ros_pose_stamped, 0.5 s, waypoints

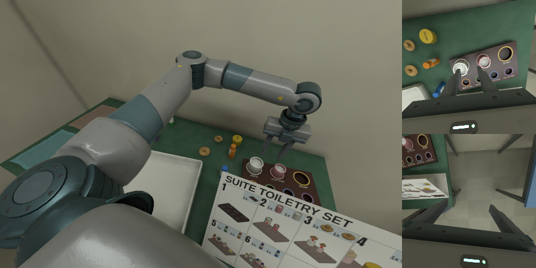R 341 -496 373, 0 0 -100, 0 -100 0, 128. L 556 1 138, 1 0 -100, 20 -98 0, 51. Base. Head 34 46. Camera 121 43 603, 57 40 -72, 57 -82 0
right_pose: {position: {x: 0.3413, y: -0.4963, z: 0.3734}, orientation: {x: -1.000, y: 0.000, z: 0.001, w: 0.002}}
right_gripper: {position: 0.1280}
left_pose: {position: {x: 0.5559, y: 0.0006, z: 0.1382}, orientation: {x: 0.995, y: 0.101, z: 0.003, w: 0.002}}
left_gripper: {position: 0.0507}
base: {forward: 0.0000, left: 0.0000, turn_left: 0.000}
head: {pan: 0.601, tilt: 0.800}

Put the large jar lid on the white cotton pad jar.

right_pose: {position: {x: 0.3413, y: -0.4965, z: 0.3733}, orientation: {x: -1.000, y: 0.000, z: 0.001, w: 0.001}}
left_pose: {position: {x: 0.5295, y: 0.1267, z: 0.1386}, orientation: {x: 0.995, y: 0.102, z: -0.002, w: 0.000}}
left_gripper: {position: 0.0457}
base: {forward: 0.0000, left: -0.0002, turn_left: -0.001}
head: {pan: 0.598, tilt: 0.800}
